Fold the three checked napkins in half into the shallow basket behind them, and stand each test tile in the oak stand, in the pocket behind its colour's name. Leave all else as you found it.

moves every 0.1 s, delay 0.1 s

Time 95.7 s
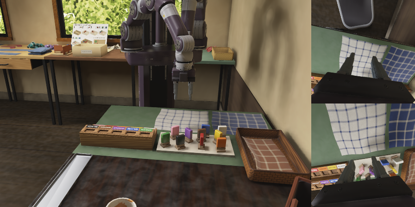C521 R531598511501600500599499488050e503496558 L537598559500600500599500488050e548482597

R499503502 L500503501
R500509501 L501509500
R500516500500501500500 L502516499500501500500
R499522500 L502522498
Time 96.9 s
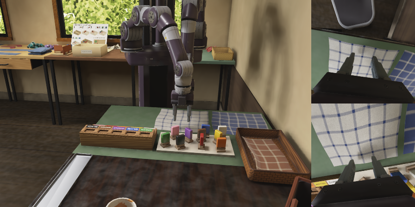C521 R530624511500600500599500484050e506514552 L538625558500600500599500484050e545500583

R499515501 L500515500
R500513501 L500513501
R500510501 L500510501
R500508501 L500508501
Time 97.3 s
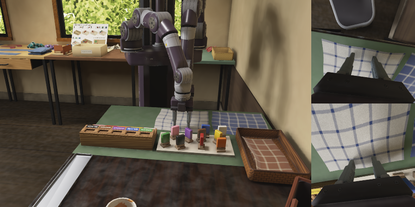C521 R530631511500600500599500484050e507520550 L539631558500600501599500484050e544507580

R500506500 L500506501
R500504500 L499504500
R500502501 L499502501
L500502501
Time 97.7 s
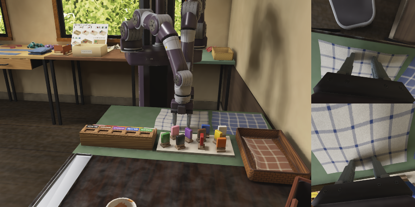C521 R530634511500600500599500484050e507523550 L539634558500600500599500484050e544509579

hold
R500502501
hold
hold
R499502501500500499494 L500501501500500500495
